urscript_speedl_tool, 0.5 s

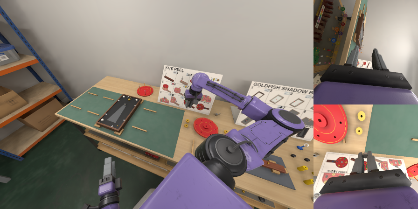R 216 507 500, -5 99 10, -100 -6 1, 15. L -217 535 152, -31 8 95, -3 -100 8, 40. Base. Head -43 45. Camera 624, 0 71 71, 100 0 0

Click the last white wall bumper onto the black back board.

speedl(in_tool([0.008, 0.295, 0.025, -0.02, 0.03, -0.53]), a=5) # right
rq_move(254) # right
speedl(in_tool([0.000, 0.000, 0.000, 0.00, 0.00, 0.00]), a=5) # left
rq_move(146) # left
set_base([0.000, 0.000, 0.000])
set_head([0.00, 0.00])
